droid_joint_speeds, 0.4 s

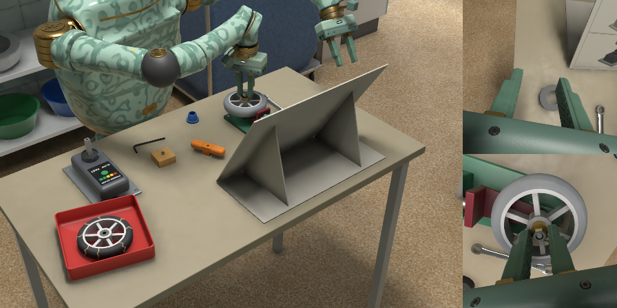R joints 104 -10 -85 81 129 -116 21, 432 128 914, -1 0 -100, -95 -31 1, 20. L joints 85 71 -60 102 -120 75 -13, 611 365 976, 60 -24 -77, -38 -92 0, 41. Torso joints 219. Camera 1387 -1023 1799, -53 60 -60, 76 65 -1

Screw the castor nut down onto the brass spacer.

[-0.33, -0.06, 0.36, -0.02, -0.06, -0.55, -1.80, 0.82, 0.00, 0.00, 0.00, 0.00, 0.00, 0.00, 0.00, 0.63, 0.000]
